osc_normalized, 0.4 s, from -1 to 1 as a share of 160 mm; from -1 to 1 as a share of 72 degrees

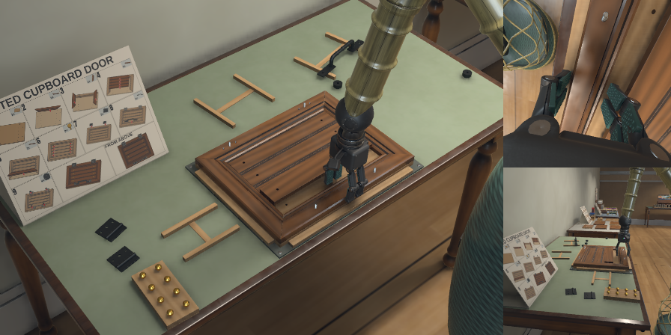R 556 -146 46, 1 0 -100, 97 -24 0, 65. Base. Camera -39 1002 1361, 43 -56 -70, -79 -62 1

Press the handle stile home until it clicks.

[0.002, -0.003, 0.044, 0.000, 0.000, 0.000, -0.16, 0.000, 0.000, 0.000]
